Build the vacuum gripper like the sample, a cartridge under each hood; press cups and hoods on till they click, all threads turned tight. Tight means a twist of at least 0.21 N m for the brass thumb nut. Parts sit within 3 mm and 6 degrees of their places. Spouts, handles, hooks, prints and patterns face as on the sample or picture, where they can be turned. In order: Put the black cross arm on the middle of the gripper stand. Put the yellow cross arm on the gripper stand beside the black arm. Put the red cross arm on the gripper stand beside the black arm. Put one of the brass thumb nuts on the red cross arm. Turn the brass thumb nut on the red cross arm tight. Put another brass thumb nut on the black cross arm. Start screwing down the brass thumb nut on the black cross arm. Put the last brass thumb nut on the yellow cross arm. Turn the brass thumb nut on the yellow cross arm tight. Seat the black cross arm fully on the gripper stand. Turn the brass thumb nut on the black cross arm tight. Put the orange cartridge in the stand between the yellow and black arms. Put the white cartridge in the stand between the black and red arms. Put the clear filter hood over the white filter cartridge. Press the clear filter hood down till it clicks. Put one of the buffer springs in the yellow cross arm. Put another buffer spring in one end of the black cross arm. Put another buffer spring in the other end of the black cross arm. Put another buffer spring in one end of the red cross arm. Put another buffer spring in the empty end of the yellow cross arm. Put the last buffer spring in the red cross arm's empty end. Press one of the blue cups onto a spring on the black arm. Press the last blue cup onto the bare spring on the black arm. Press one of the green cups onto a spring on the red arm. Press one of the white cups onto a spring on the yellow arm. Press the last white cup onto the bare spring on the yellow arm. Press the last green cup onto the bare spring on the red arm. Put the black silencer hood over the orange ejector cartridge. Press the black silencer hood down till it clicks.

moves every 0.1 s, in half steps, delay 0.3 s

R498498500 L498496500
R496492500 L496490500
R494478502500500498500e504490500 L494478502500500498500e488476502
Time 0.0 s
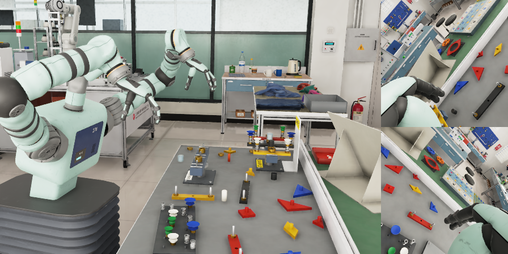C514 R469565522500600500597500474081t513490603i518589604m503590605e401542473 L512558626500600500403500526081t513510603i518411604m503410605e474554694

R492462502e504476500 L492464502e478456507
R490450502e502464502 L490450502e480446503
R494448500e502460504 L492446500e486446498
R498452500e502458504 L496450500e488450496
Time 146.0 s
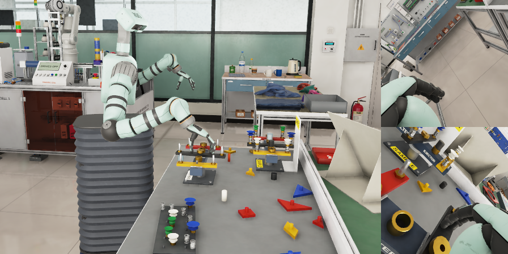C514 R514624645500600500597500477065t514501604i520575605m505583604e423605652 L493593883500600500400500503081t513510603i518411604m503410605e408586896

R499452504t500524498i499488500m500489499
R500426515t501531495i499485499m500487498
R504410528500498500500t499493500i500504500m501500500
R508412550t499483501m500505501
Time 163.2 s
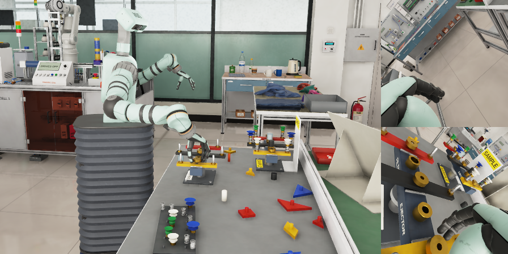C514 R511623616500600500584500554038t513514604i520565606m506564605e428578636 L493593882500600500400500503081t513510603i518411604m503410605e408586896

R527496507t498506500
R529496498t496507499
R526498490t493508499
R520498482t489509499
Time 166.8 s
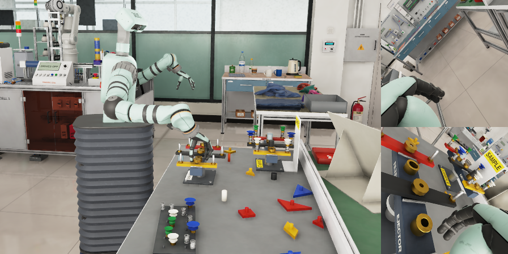C514 R514624621500600499584500554050t517502604i520565606m506564605e431579637 L493593883500600500400500503081t513510603i518411604m503410605e408586896

R512498476t489510500
R502500472t488504500
R491500476t489499500
R482500480t491495500
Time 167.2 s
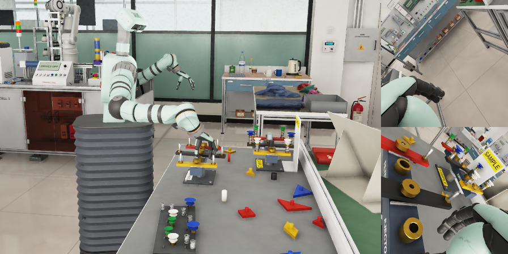C514 R519623620500600500585500553033t523519604i520565606m506564605e436579637 L493593883500600500400500503081t513510603i518411604m503410605e408586896

R476500488t493491501
R472500498t497488501
R473498508t500486502
R479498514t505487502
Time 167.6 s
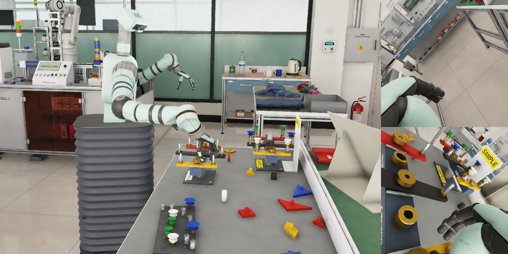C514 R518624616500600500584500554026t511526603i520565606m506564605e437578637 L494593883500600500400500503081t513510603i518411604m503410605e408586896

R486498523t510491502
R495496526t512496501
R505496526t512502501
R514496521t510507500
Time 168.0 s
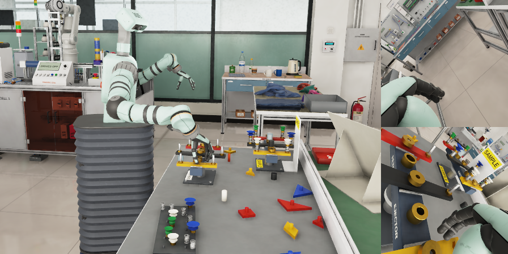C514 R513624616500600499584500554042t503510604i520565606m506564605e430578636 L493593882500600500400500503081t513510603i518411604m503410605e408586896

R523496514t507511500
R524496505t503514500
R524496495t497515500
R518498484t496513500
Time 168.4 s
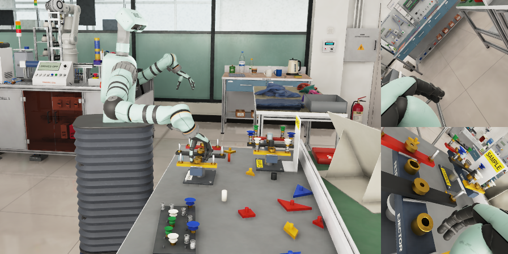C514 R514624621500600499584500554050t517502604i520565606m506564605e431579637 L493593882500600500400500503081t513510603i518411604m503410605e408586896

R512498478t492511500
R505498474t489505500
R493498475t489500500
R482500480t487496500
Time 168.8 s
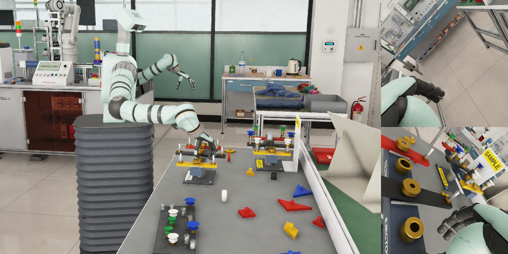C514 R518624620500600500585500553034t525518604i520565606m506564605e436579637 L493593883500600500400500503081t513510603i518411604m503410605e408586896

R475500486t489492501
R472500496t492488501
R473498506t497485502
R480498510t502485502
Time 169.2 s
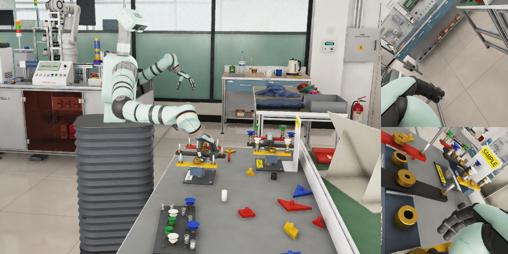C514 R518624616500600500584500554025t511527602i520565606m506564605e436578637 L494593883500600500400500503081t513510603i518411604m503410605e408586896

Rt508488502
R495496506t510493501
Rt510498501
R499496502t508501500
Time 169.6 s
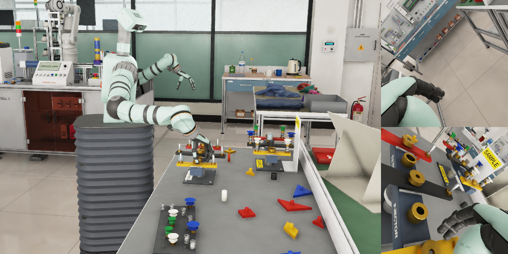C514 R513624616500600499584500554038t502514603i520565606m506564605e432578636 L493593882500600500400500503081t513510603i518411604m503410605e408586896

R498496507t507504500
R497496518t505506500
R501496525502500499500t504508500
R509496524t503510500
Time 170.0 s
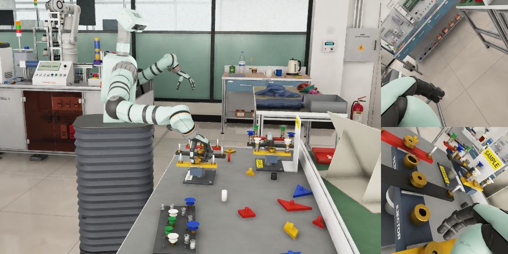C514 R513624616500600499584500554046t513506604i520565606m506564605e431578636 L493593883500600500400500503081t513510603i518411604m503410605e408586896

R518496520t501512500
R524496512t498513500
R526490505t495513499
R527480498t493510499
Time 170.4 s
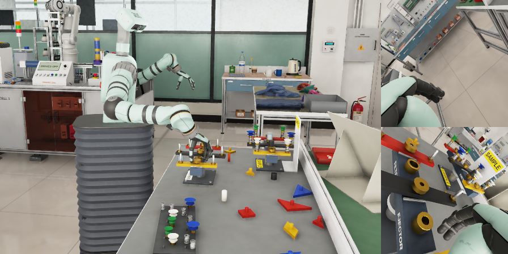C514 R514624621500600500584500554046t518506605i520565606m506564605e431579637 L493593882500600500400500503081t513510603i518411604m503410605e408586896

R516476485t492505499
R497476468t497498500
R488486458t499495501
R493506460
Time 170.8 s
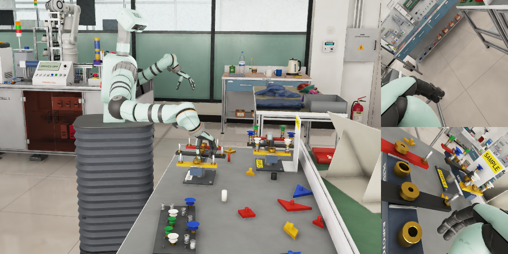C514 R520622621500600500584500554033t515519604i520565606m506564605e436577637 L493593883500600500400500503081t513510603i518411604m503410605e408586896

R491518476
R480518497
R475512514t500499500
R476502524
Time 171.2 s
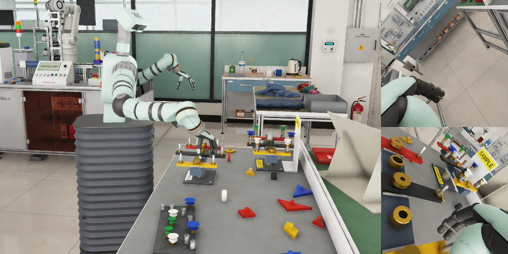C514 R518621613500600501584499554037t513515605i520565606m506564605e439577637 L493593883500600500400500503081t513510603i518411604m503410605e408586896

R481498528e466498497
R488498531t506501500e474494497
R498496530t509505500e485500500
R508494529t512509500e498502501
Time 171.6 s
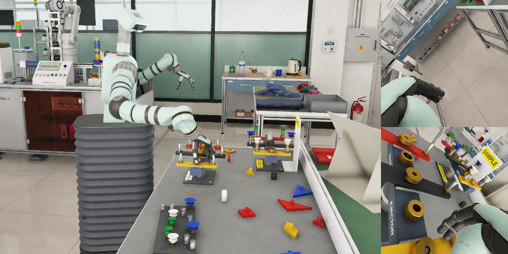C514 R514624615500600500584500554041t506511604i520565606m506564605e432578636 L493593882500600500400500503081t513510603i518411604m503410605e408586896

R516496525t515513501
R524494518t512519500
R532488516t512524499
R535478513t507528498
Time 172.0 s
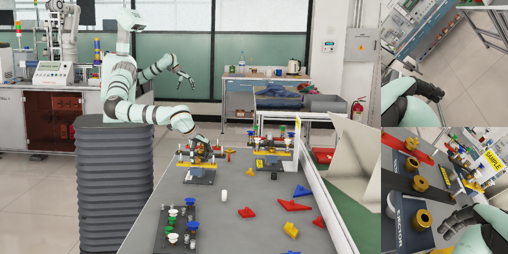C514 R513624619500600500584500554051t507501604i520565606m506564605e430578636 L493592882500600500400500503081t513510603i518411604m503410605e408586896

R527472494t497527497
R503476468t493508499
R489488455t493494501
R490508457t493490502
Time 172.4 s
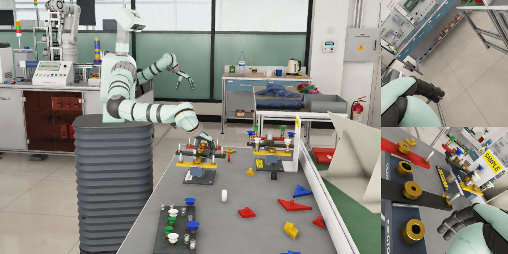C514 R518622622500600500584500554038t523514604i520565606m506564605e434577636 L493593883500600500400500503081t513510603i518411604m503410605e408586896

R490518474t496491502
R482518497
R475510516
R476502526t499499500
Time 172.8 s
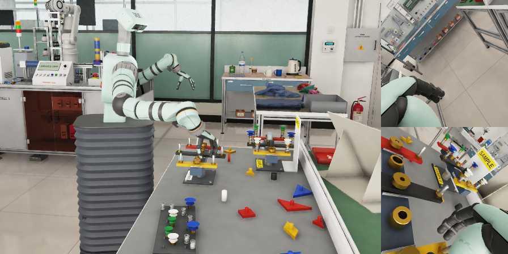C514 R518622613500600501584499554035t514517604i520565606m506564605e439576637 L493593882500600500400500503081t513510603i518411604m503410605e408586896

R481498528
R486496529t507501500
R496496530t511504501
R507494529t514507501
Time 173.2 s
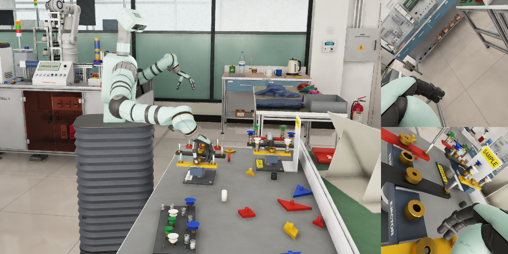C514 R514624615500600500584500554040t505512604i520565606m506564605e432577636 L494593882500600500400500503081t513510603i518411604m503410605e408586896

R516494525t517513501
R523494520t518518501
R530488516t517524500
R535476513t508529498
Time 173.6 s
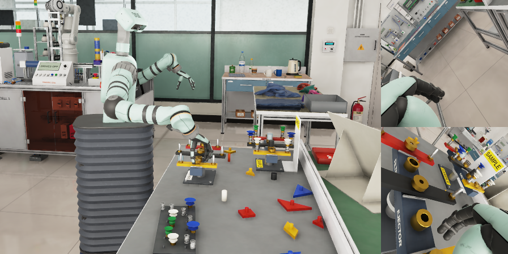C514 R513624619500600500584500554052t504500603i520565606m506564605e431578636 L493592882500600500400500503081t513510603i518411604m503410605e408586896

R525472493t497524498
R501478466t493506499
R485488454t492494501
R477500457t493490502
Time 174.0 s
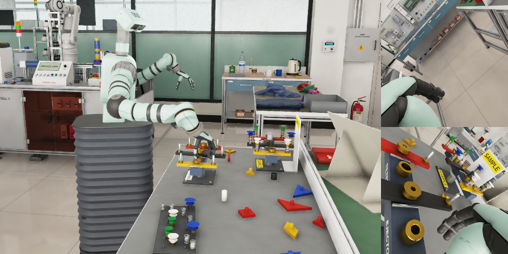C514 R519621622500600500584500554033t523519604i520565606m506564605e436576636 L493593883500600500400500502081t513510603i518411604m503410605e408586896

R473510472t495492501
R471514492
R471514508
R474510518
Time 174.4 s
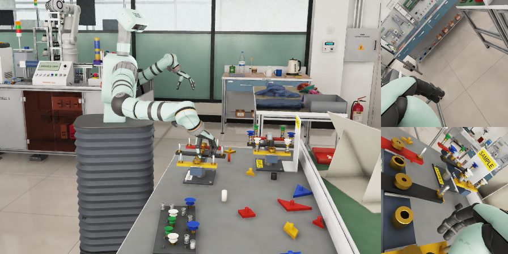C514 R516621613500600501584499554035t515517604i520565606m506564605e437576636 L493593882500600500400500503081t513510603i518411604m503410605e408586896

R482504516
R490498509
R497496503
hold
